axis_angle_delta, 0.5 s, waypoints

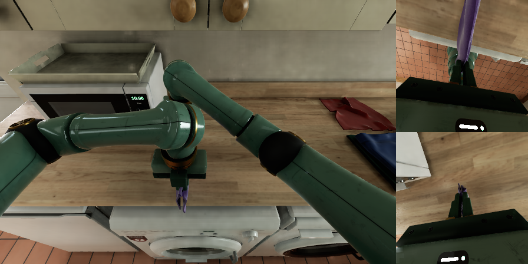R 546 53 1064, 23 3 -97, 1 -100 -3, 5. L 317 42 1065, -1 3 -100, 0 -100 -3, 7. Base. Head 0 46. Camera 120 0 1463, 70 0 -72, 0 -100 0

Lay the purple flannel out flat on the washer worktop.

right position: 0.1 -11.4 -8.8; rotation: 0.98 0.15 0.11 18.2; gripper: 0.0
left position: -0.1 -11.5 -8.7; rotation: 1.00 0.02 -0.01 17.9; gripper: 0.6
base: 0.0 0.0 0.0
